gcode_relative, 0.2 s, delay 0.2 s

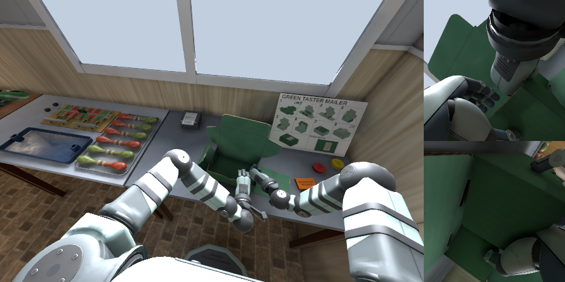R 546 -122 61, 92 -13 -36, 14 99 -1, 0, tips 14 39 102, 14 47 105, 6 38 52, -8 36 47. L 460 -64 69, 64 3 -77, -77 -5 -64, 48, tips 14 -9 104, 18 -70 105, 4 -70 106, -10 -70 102. Base. Camera 131 15 697, 64 14 -76, 21 -98 0

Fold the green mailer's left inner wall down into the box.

T1 G91 G1 X0.0 Y0.0 Z0.0 A0.0 B0.0 C-0.3 S0.2
T2 G91 G1 X0.0 Y0.0 Z0.0 A0.0 B0.0 C0.0 S47.2
T2 M100 (thumb) -1.7 3.4 0.6
T2 M100 (index) -0.3 -1.9 0.1
T2 M100 (middle) 0.0 -2.7 -0.5
T2 M100 (ring) 0.0 -3.7 0.0
